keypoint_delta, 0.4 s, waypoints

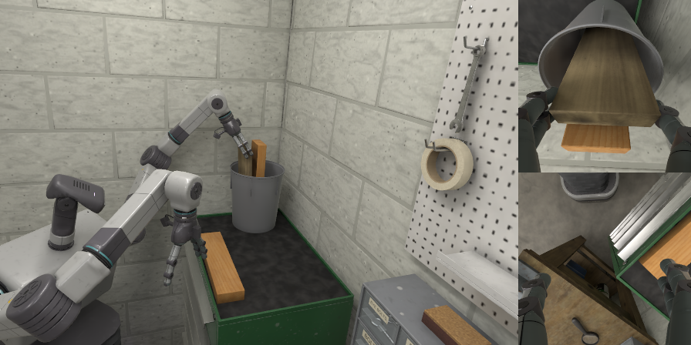R -166 589 832, 0 100 0, 45 0 89, 126, tips 0 -75 146, 12 74 147, -12 74 147. L -36 422 1438, 49 86 15, -30 1 95, 105, tips 0 62 146, 12 -60 147, -12 -60 146. Camera 772, 2 34 94, 100 -6 0

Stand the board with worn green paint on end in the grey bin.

R500500501500500500500500500 L511542503498504485488505513t500484502i500515501m500515501
